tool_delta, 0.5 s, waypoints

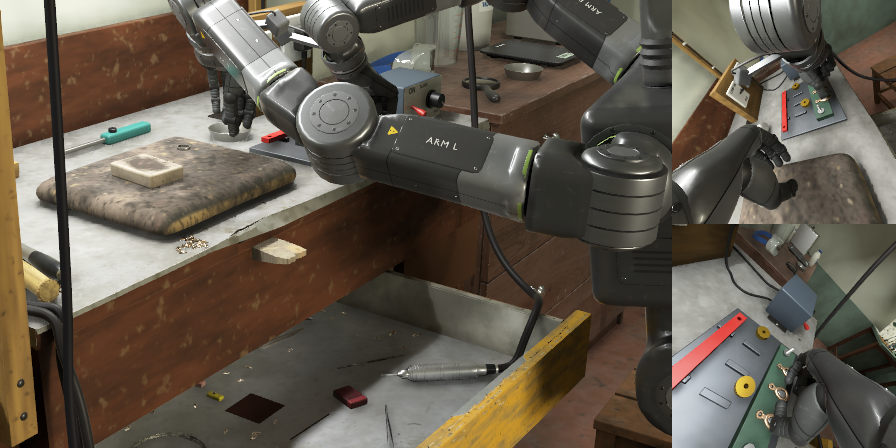R 49 513 1703, 1 100 -7, 59 5 81, 13, tips 17 27 107, 17 67 108, 7 44 74, -10 41 63, -22 39 58. L -134 455 1588, 0 100 0, -25 0 -97, 26, tips 15 -26 124, 21 -67 125, 4 -67 125, -12 -68 122, -28 -70 109. Base. Camera 1458, 1 36 93, 100 -2 0

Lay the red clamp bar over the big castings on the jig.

R505513447499499463500t500500500i500500500m500500500r500499502l501500501 L500500500500500500501t500500500i500500500m500500500r500500500l500500500 B500500500
